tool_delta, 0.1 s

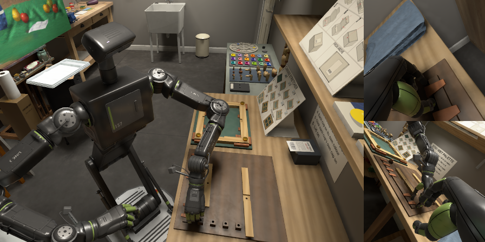R -205 774 439, 41 86 30, 70 -51 50, 36, tips 15 22 124, 24 72 125, 6 72 125, -10 40 66, -22 39 59. L 11 898 524, 0 100 0, 16 0 99, 17, tips 15 -24 125, 15 -70 125, 6 -43 74, -10 -41 66, -21 -39 59. Base. Camera 926, -2 61 79, 100 3 0

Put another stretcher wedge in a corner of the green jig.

R500500500500500500499t500500500i500500500m500501500r500500500l500500500 L500501502500500500501t500500500i500500500m500500500r500500500l500500500 B500500500
